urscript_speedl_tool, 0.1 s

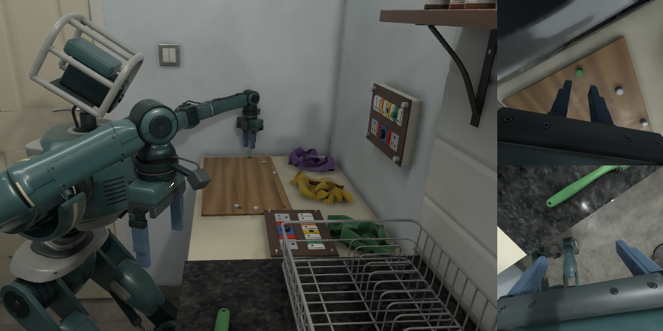R -142 368 595, 0 100 0, -28 0 -96, 110. L 13 544 1666, -1 100 -1, 81 0 -59, 28. Base. Camera 617, 1 36 93, 100 -2 0

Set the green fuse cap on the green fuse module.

speedl(in_tool([0.000, 0.000, 0.000, 0.00, 0.00, 0.00]), a=5) # right
rq_move(0) # right
speedl(in_tool([0.008, -0.006, 0.043, -0.01, 0.02, -0.06]), a=5) # left
rq_move(190) # left
set_base([0.000, 0.000, 0.00])
